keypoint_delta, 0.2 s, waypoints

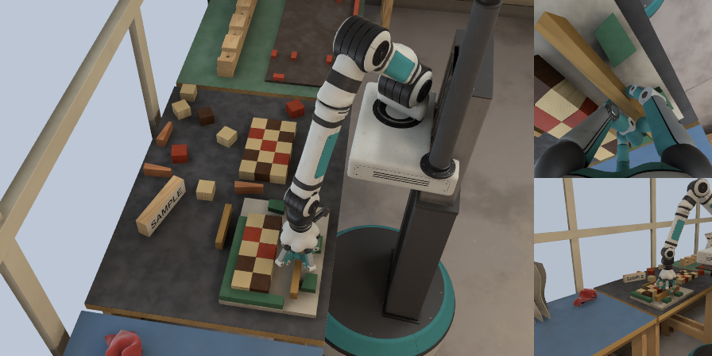R 78 1407 932, 0 100 0, -19 0 -98, 39, tips 0 28 100, 17 -5 151, 16 22 109, -16 22 109, -15 -4 150. Base. Camera 1467, -1 76 66, 100 1 0

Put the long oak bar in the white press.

R500510500500500496501500505t500500500i493501497m500500500r501499500l507501497 B500500500
